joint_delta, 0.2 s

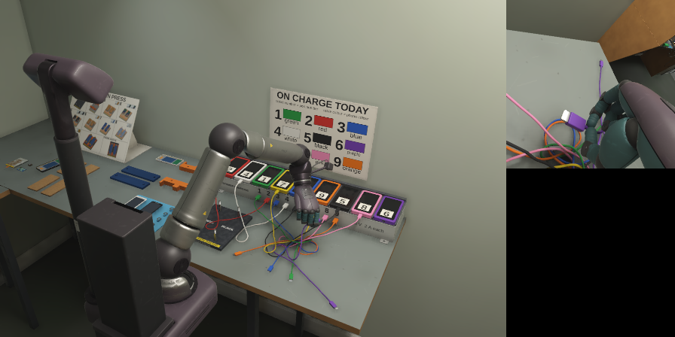R joints 16 38 0 79 -31 86 130, 496 -231 917, -1 1 -100, -73 -68 0, 0, tips 16 38 106, 20 51 108, 7 44 67, -10 41 60, -22 40 54. Torso joints 593. Base. Camera -622 -645 1802, 76 43 -49, 49 -87 0

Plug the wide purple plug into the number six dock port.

R467499539507432444420500t504516490i503486490m500500499r500500500l500500500 B500500500
